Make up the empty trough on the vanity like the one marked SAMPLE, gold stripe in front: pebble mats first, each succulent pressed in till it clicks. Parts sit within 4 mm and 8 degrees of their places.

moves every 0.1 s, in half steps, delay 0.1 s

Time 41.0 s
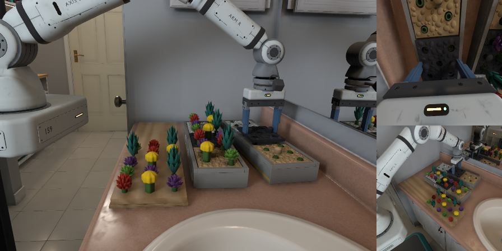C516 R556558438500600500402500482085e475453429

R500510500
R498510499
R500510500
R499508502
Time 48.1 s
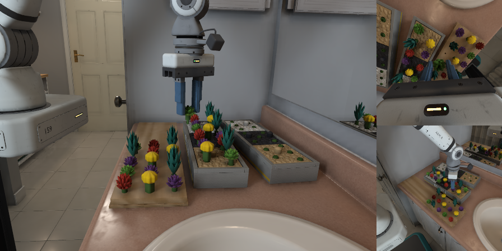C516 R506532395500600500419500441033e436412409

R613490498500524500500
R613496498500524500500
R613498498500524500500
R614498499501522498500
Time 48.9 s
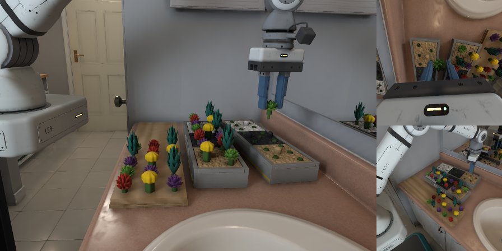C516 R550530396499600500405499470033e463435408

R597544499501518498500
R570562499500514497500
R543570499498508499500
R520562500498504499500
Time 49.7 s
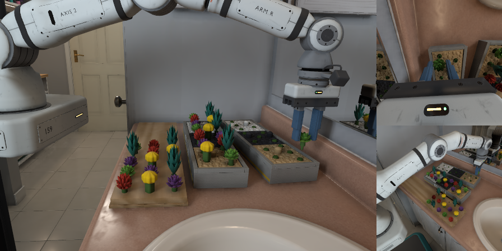C516 R570549396500600500401500483033e480467408

R498498499
R498502499
R497516498
R494530498
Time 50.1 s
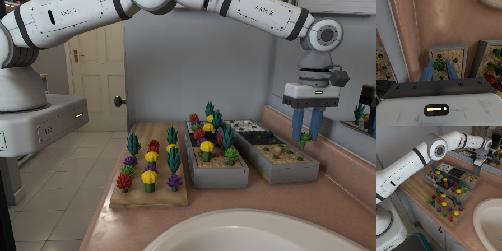C516 R569550396500600500401500483033e480467407

R496534499
R500526500
R500514500
hold
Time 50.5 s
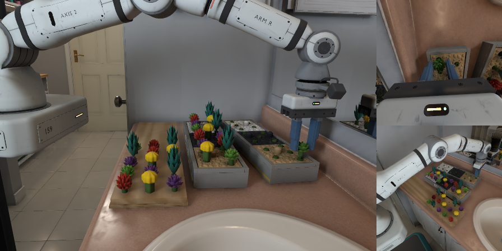C516 R569555396500600500401500483033e481469407

hold
R498500499
R498502499
R498510499
R498520499
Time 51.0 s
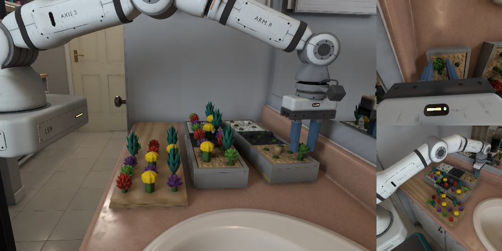C516 R569556396500600500401500483033e481469407

R498524499
R498528499
R498530499
R498526499
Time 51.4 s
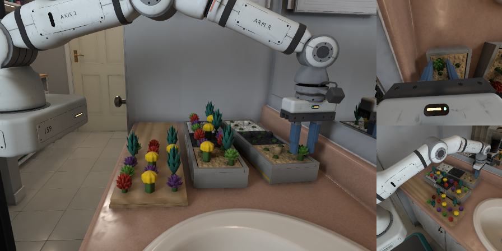C516 R569557396501600500401501483033e481470407

R498514499
R498502499
R498498499
hold
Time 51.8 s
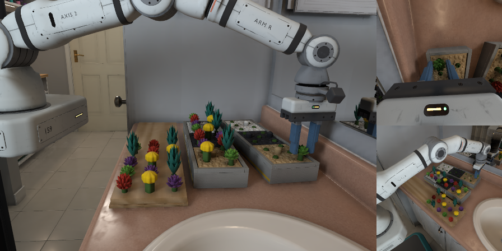C516 R569557396500600500401500483033e481470407

hold
R498498499499500502511
hold
R498498499500500500500
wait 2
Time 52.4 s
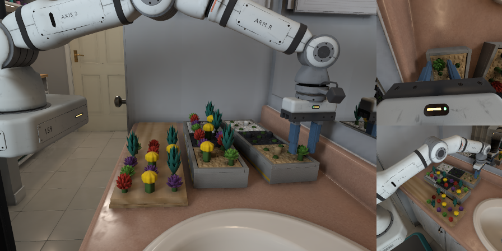C516 R569557396500600500401500483043e481470407

hold
hold
hold
R497472500
R494442501
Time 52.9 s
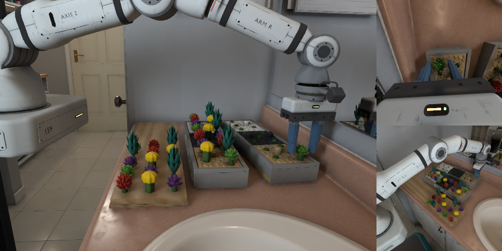C516 R569557396500600500401500483044e481470407

R478420503500496500500
R454420509500490500496
R429436512500486500500
R409458515500482500500
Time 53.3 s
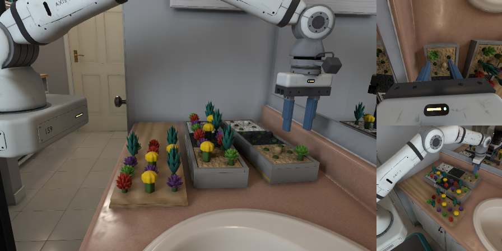C516 R563541397501600500402501478043e476456408

R400480518499480502500
R397490519499478502500
R396496520502478501500
R395496518502478501500
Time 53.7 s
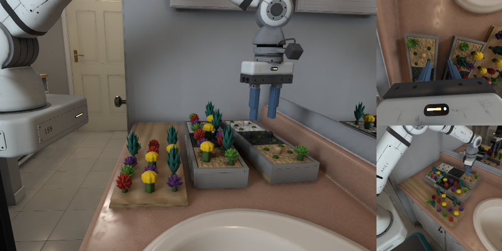C516 R542537400501600500407500464040e462434410

R395496518500480503500
R397496519499480502500
R397496519500478500500
R395498518500478500500
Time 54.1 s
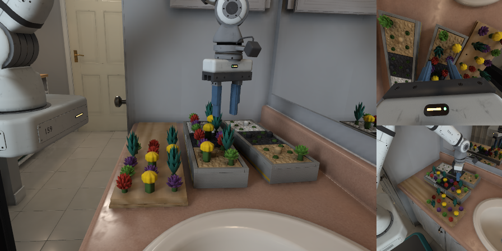C516 R517536404501600500415501448040e445418413

R395502518500480503500
R400508518500480503500
R417522516502482501500
R435536512500486500500
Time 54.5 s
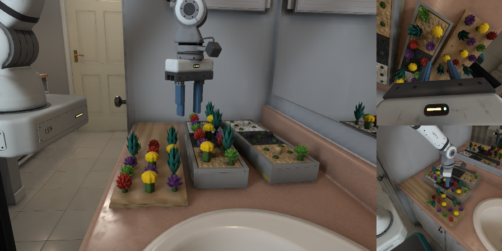C516 R499537407500600500422500437040e436411414

R458542506499492502500
R479538505499496502500
R493524502
hold
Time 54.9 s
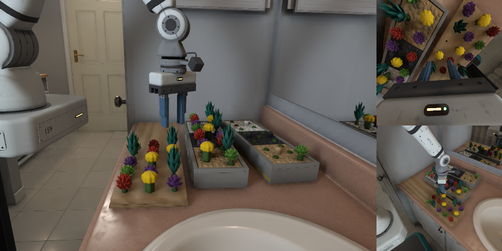C516 R491545408500600500426500433040e435411414

hold
hold
R503536500
R503570500
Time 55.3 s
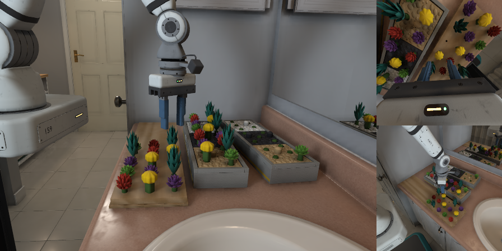C516 R491546408500600500426500433040e436411414

R503582500
R500568500
R497546500
R500526500
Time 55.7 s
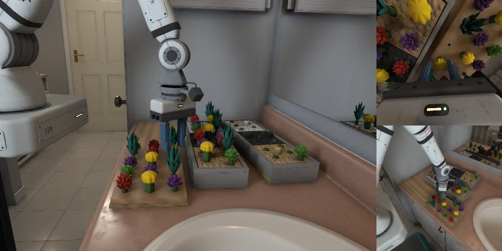C516 R491562408500600500426500433040e448419413

R500510500
hold
hold
R500500500500500500460
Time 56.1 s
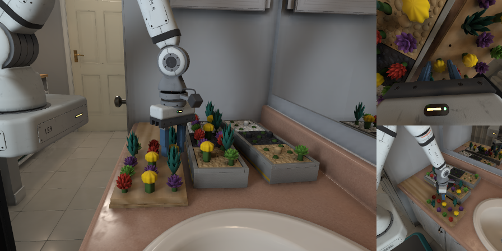C516 R491564408500600500426500433040e450422413

hold
hold
hold
hold
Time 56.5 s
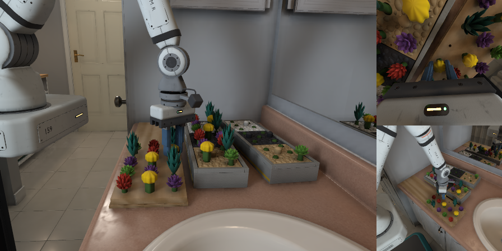C516 R491564408500600500426500433028e450422413

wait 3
R500470500
R500438500
R500408500
R503398500
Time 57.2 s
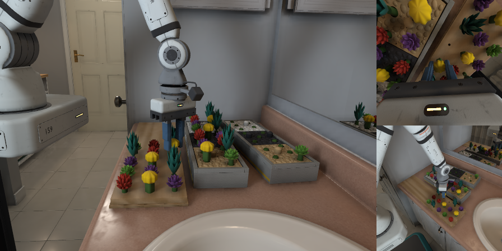C516 R491558408500600500426500433028e446418413

R521396495502504501500
R539402494502510501500
R568424488500518500500
R589448483500522500500
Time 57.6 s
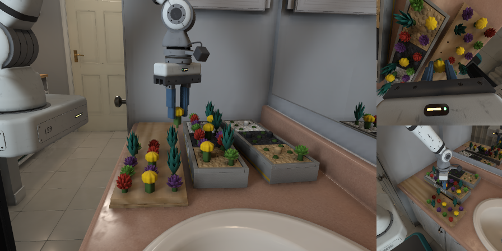C516 R495537407500600500423500436028e433409415

R603474481500526500500
R610490482500528500500
R610498482500528500500
R611498480500528500500
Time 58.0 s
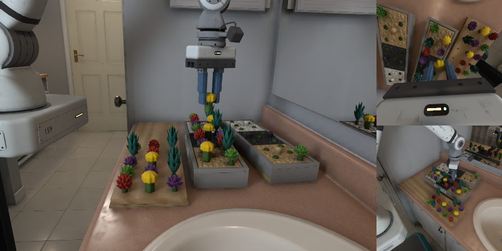C516 R516529404500600500413500451028e442415413

R611500480500528497500
R610506482500528497500
R603524484498526499500
R593544484500522500500
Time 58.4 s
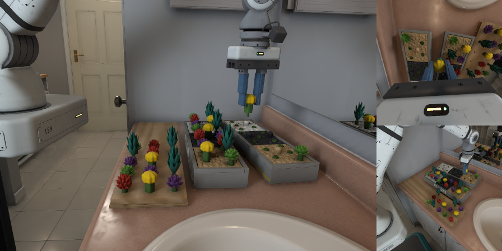C516 R542530400500600500404500472028e461433410

R568562488501516498500
R540570492500510497500
R517562497500506497500
R506548499
